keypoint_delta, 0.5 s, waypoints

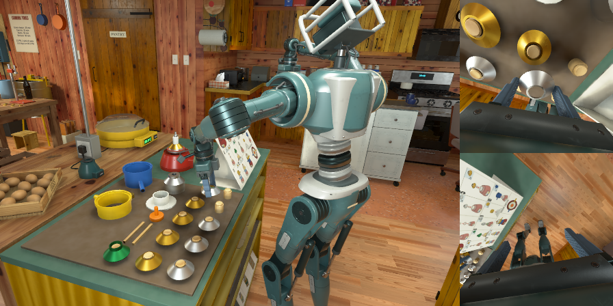R 289 191 1390, 0 100 0, 83 0 56, 110. L -55 488 900, 18 98 -2, 15 0 99, 68. Base. Camera 566, 1 36 93, 100 -3 0

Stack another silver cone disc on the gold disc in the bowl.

R500500500 L393427645452500505539499535 B500500500
